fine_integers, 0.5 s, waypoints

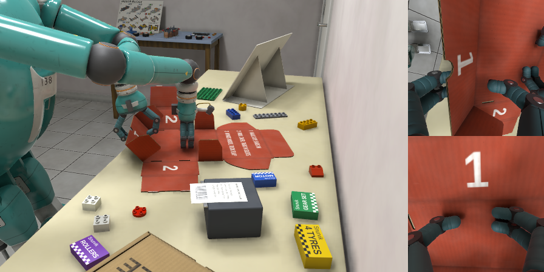R 532 0 4, -1 6 -100, 0 -100 -6, 43, tips 0 -31 129, 12 30 130, -12 30 130. L 398 -32 40, 23 0 -97, 97 0 23, 40, tips 0 25 129, 12 -32 132, -12 -32 132. Base. Camera 505 -1075 498, 7 91 -40, 100 -7 1
53210,-40,364,-30784,-29,203,4322,0,-3056,12935,1152,2979,12998,-1151,2974,13015,39784,-3241,3972,20954,20969,2430,3993,0,2501,12945,1152,-3190,13181,-1151,-3212,13163,0,0,0

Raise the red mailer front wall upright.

53042,-9,-1287,-30557,-130,433,4837,0,-3048,12938,1151,3595,13653,-1152,3267,13467,41223,-3231,4245,21670,21725,916,3961,0,2560,12964,1152,-3219,13144,-1151,-3244,13129,-1,1,0
